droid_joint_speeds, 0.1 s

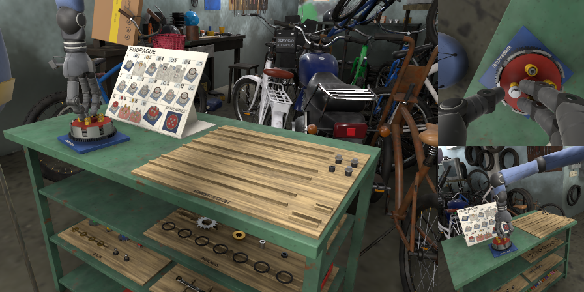R joints 82 8 -97 90 -81 -8 166, 708 144 111, 1 0 -100, 99 10 1, 19, tips 0 -21 176, 15 21 178, -15 21 178. Torso joints 791. Base. Camera -170 -511 403, 90 24 -37, 25 -97 0

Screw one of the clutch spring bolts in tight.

[0.11, -0.05, -0.14, 0.04, 0.06, 0.06, -1.51, 0.88, 0.000, 0.000, 0.000, 0.000, 0.000, 0.000, 0.000, 0.000, 0.000, 0.000, 0.000, 0.000, 0.00]
